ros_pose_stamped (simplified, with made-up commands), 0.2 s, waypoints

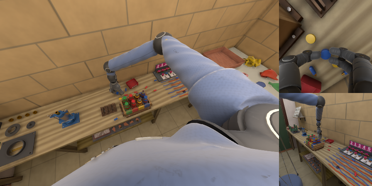R 738 59 852, 0 0 -100, 63 77 0, 21, tips 0 -24 159, 15 20 160, -15 20 160. Base. Head -15 57. Camera 127 -21 1743, 52 -14 -84, -26 -97 0
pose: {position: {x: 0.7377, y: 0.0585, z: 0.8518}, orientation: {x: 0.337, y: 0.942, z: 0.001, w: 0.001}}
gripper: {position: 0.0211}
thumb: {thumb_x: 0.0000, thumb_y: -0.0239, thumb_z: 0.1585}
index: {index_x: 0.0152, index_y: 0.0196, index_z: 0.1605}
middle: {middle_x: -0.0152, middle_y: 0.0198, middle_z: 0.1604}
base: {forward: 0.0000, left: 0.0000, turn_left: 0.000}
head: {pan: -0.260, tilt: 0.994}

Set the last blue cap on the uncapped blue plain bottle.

pose: {position: {x: 0.7343, y: 0.0527, z: 0.8975}, orientation: {x: 0.333, y: 0.943, z: 0.001, w: 0.000}}
gripper: {position: 0.0066}
thumb: {thumb_x: 0.0000, thumb_y: -0.0195, thumb_z: 0.1571}
index: {index_x: 0.0152, index_y: 0.0146, index_z: 0.1575}
middle: {middle_x: -0.0152, middle_y: 0.0138, middle_z: 0.1574}
base: {forward: -0.0001, left: 0.0000, turn_left: 0.000}
